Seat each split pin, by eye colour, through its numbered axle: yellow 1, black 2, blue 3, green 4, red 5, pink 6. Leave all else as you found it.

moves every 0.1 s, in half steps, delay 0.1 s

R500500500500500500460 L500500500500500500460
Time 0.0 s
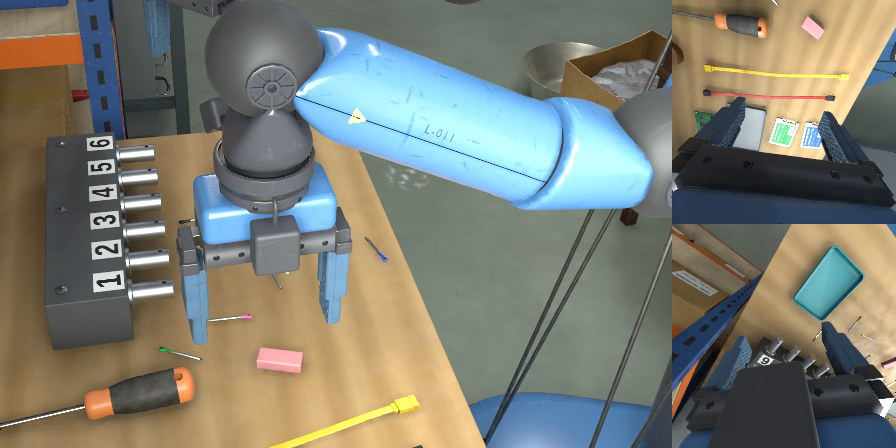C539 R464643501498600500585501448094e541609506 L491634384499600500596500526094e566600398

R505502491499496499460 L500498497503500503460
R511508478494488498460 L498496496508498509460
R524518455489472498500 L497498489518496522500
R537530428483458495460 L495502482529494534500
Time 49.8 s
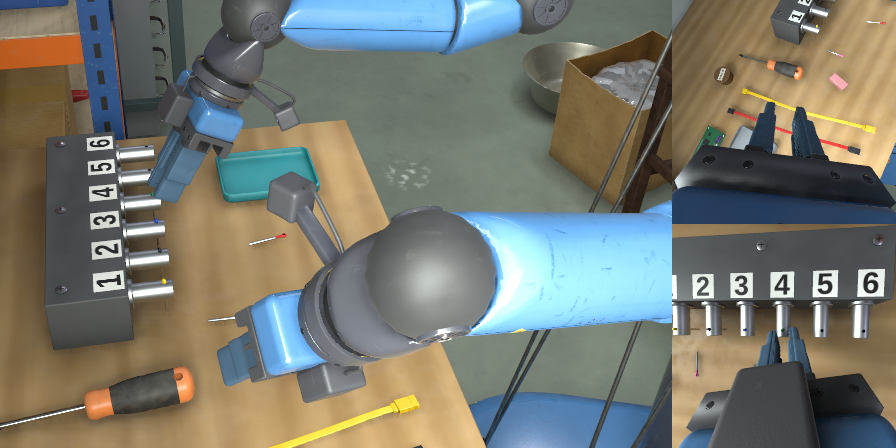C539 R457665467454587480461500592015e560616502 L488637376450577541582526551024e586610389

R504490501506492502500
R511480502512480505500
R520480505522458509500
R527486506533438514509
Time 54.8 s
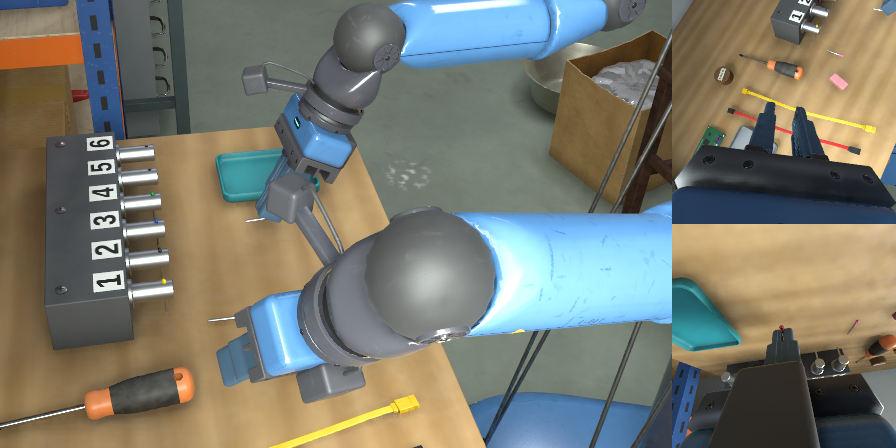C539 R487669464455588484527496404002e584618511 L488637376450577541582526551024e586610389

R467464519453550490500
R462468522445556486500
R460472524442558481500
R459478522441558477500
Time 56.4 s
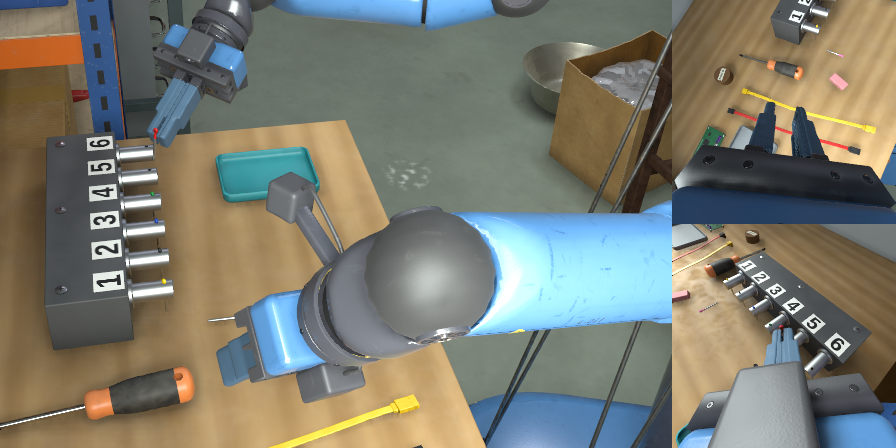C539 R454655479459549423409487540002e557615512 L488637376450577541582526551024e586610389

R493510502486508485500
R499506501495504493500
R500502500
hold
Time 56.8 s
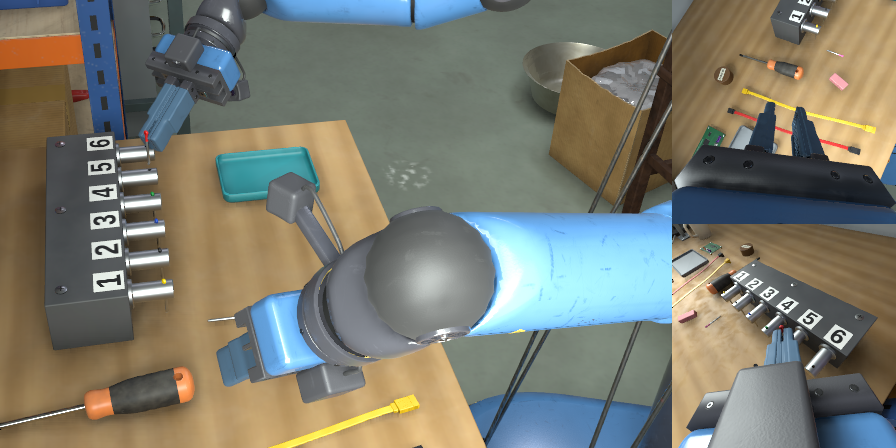C539 R452657479460547421411500545002e553614513 L488637376450577541582526551024e586610389

R500500500500500500500
hold
R500502500
R500504500
R500506500
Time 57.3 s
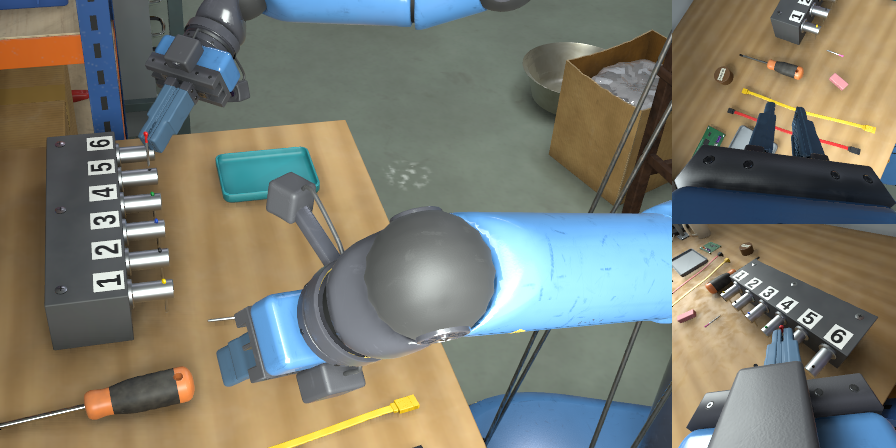C539 R452657479460547421411500545002e553614513 L488637376450577541582526551024e586610389

R501508501
R501510501
R500510500
R500508500
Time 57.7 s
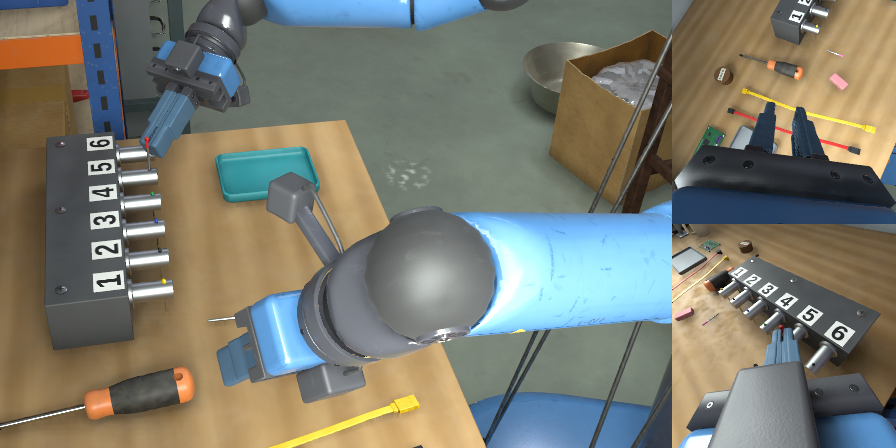C539 R452659479460547421411500545002e553614513 L488637376450577541582526551024e586610389

R501508499
R501506499
hold
hold
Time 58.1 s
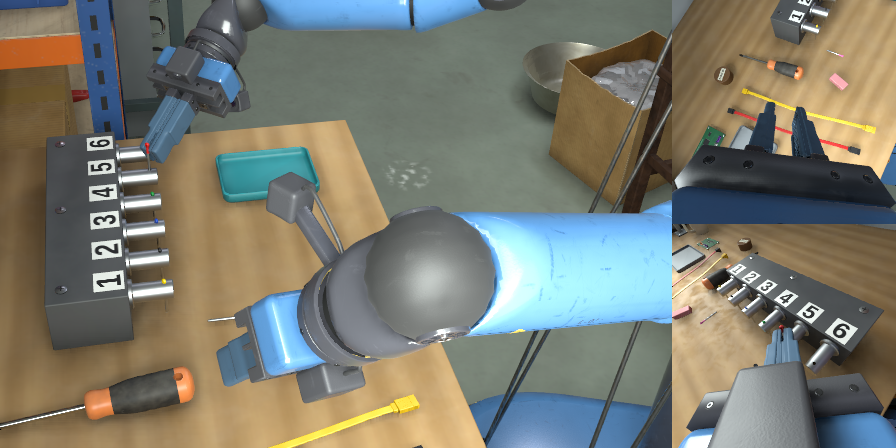C539 R452661479460547421411500545002e553614513 L488637376450577541582526551024e586610389

R501504501505500497500
R501510501514500494500
R501516501528500487500
R502516504541500481500
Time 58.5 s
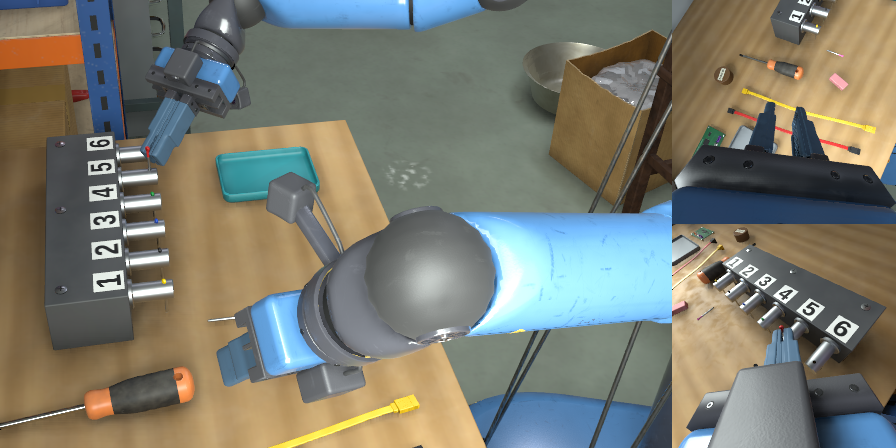C539 R453663479462554425411500545002e553614513 L488637376450577541582526551024e586610389

R503512505550500474500
R503510505550500474512
R502506504539500481500
R501502501525500487500
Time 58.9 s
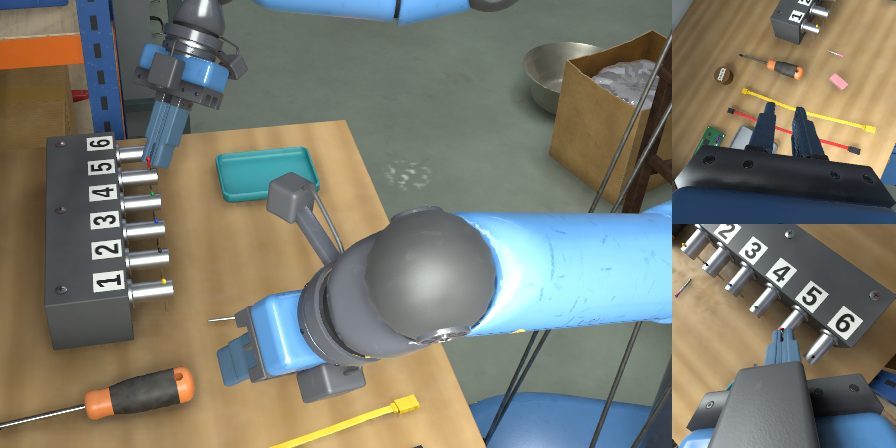C539 R453665480474582449411500545002e549613510 L488637376450577541582526551024e586610389

hold
R500500500
hold
hold
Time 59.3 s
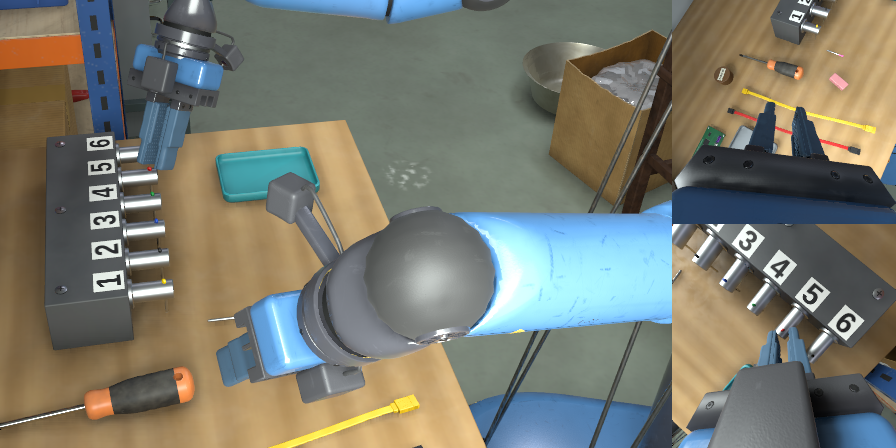C539 R453665480477586455411500545014e546612508 L488637376450577541582526551024e586610389

hold
hold
R504488496503492505500
R509478487509482514500
R521480468517464526500
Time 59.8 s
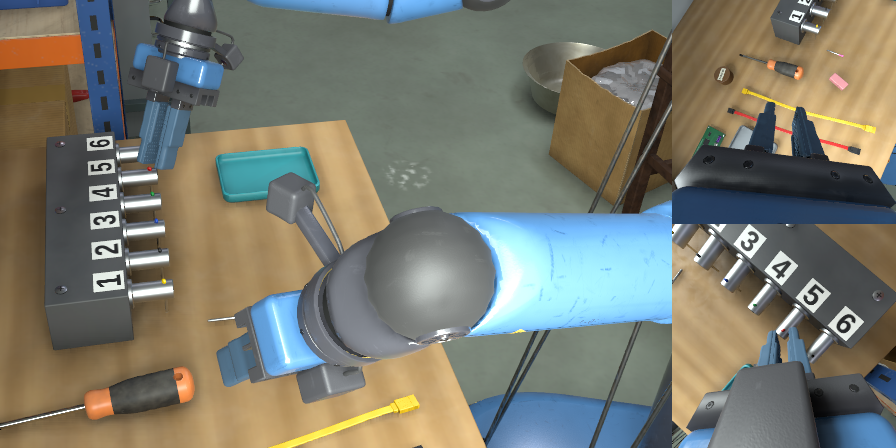C539 R453665480477586455410498543014e547612508 L488637376450577541582526551024e586610389

R531486447526444537510
R536494438535436542500
R537500437536434543500
R537504437538432539500
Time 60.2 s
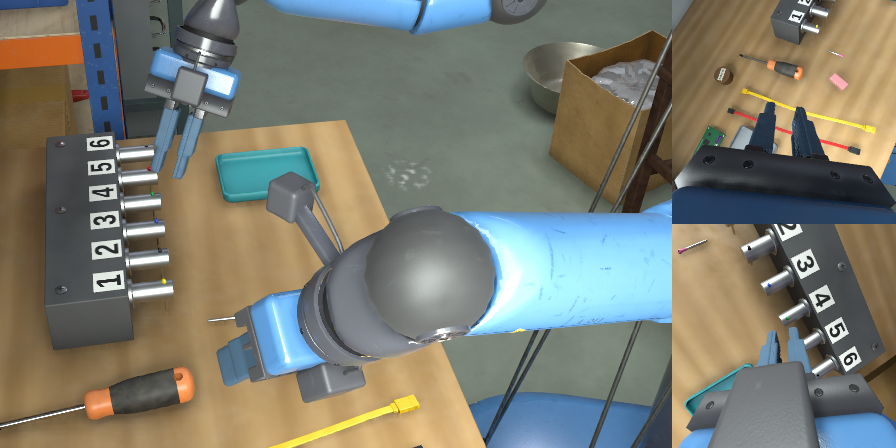C539 R459661470470588463405470504021e555615505 L488637376450577541582526551024e586610389

R536506438540432536500
R535508437542430534500
R536512436543430530500
R536514436544430529500
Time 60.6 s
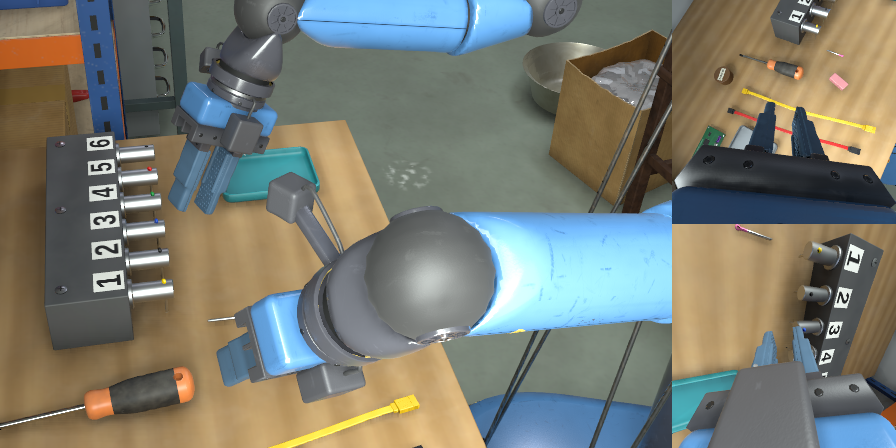C539 R467663455462589473430454445024e563617502 L488637376450577541582526551024e586610389

R539516435547430526500
R539518435547432523500
R537520437546434520500
R534522447541442515500
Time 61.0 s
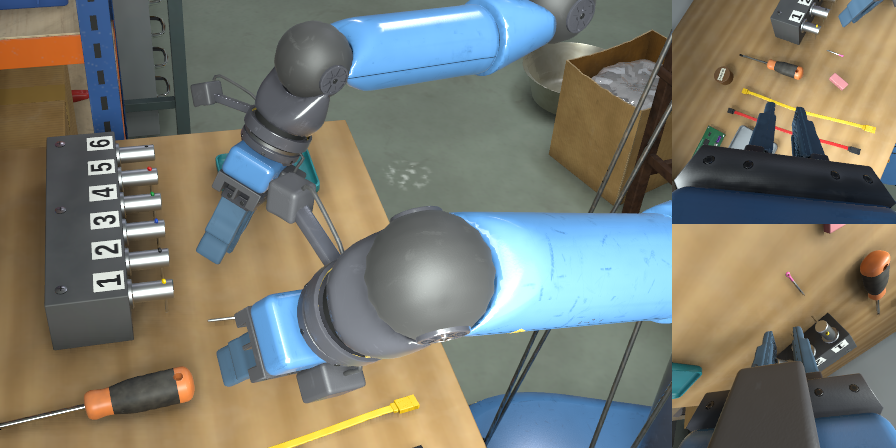C539 R475666441457589483480472406024e565617498 L488637376450577541582526551024e586610389

R527522457532454510500
R517520472522468506500
R510516485513482504500
R505508494
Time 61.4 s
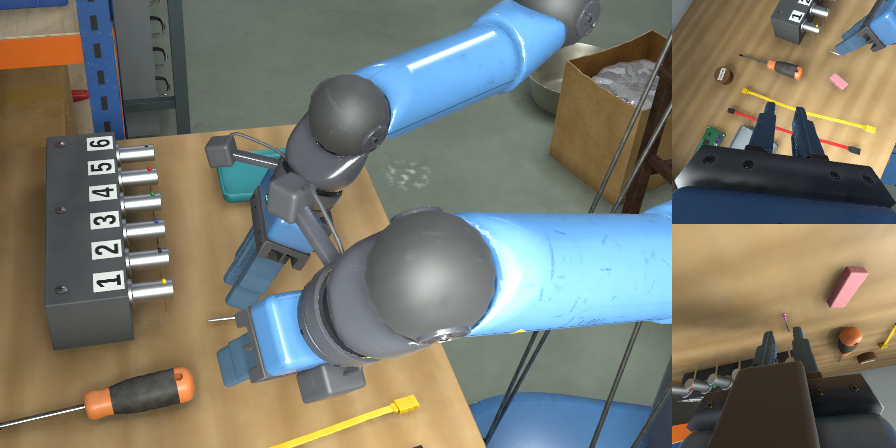C539 R481671431454588490517498401024e565616493 L488637376450577541582526551024e586610389

R501502499500498500500
hold
hold
R500506500500500500490
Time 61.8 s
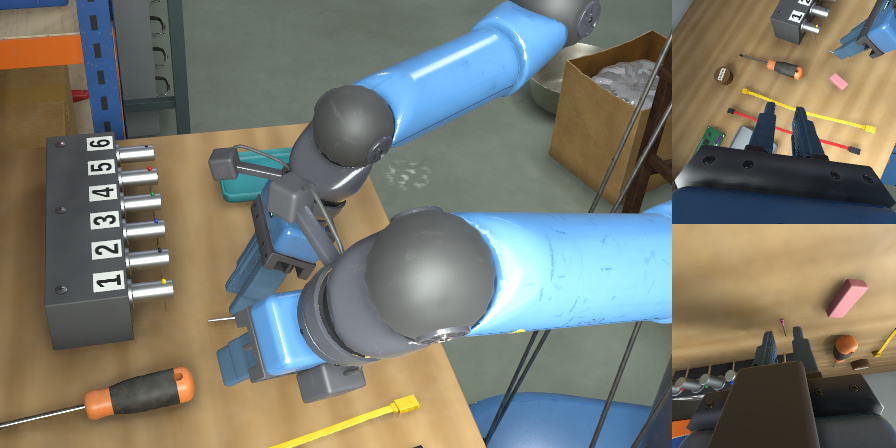C539 R482673430454588491520500402024e565616493 L488637376450577541582526551024e586610389

R500514500
R500516500
R500514500
R500510500
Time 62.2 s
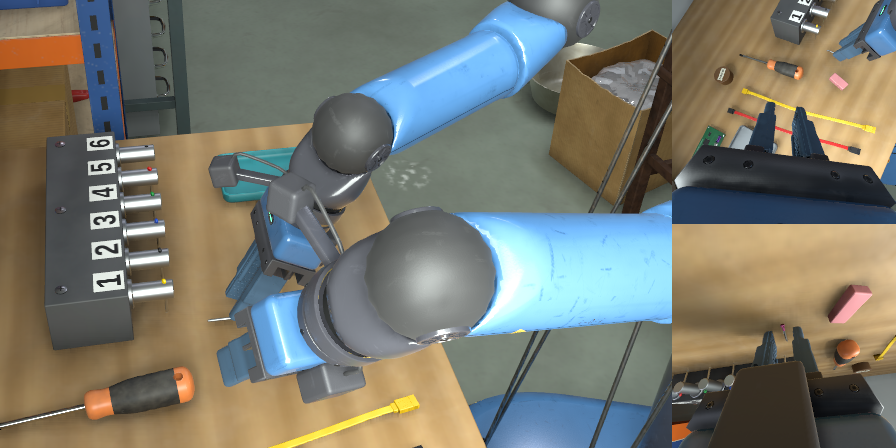C539 R482675430454588491520500402021e565616493 L488637376450577541582526551024e586610389

R500506500
R500502500
R500502500500500500486
hold
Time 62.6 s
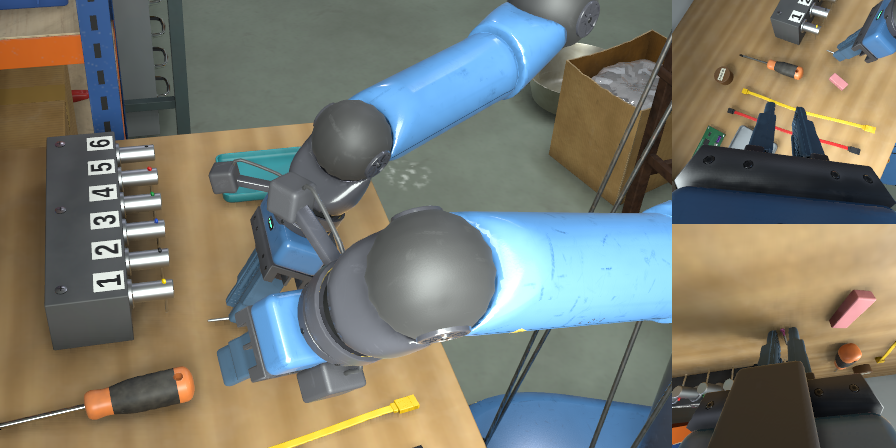C539 R482677430454588491520500402014e564616492 L488637376450577541582526551024e586610389

hold
hold
R500500503
R500492503
R500482500
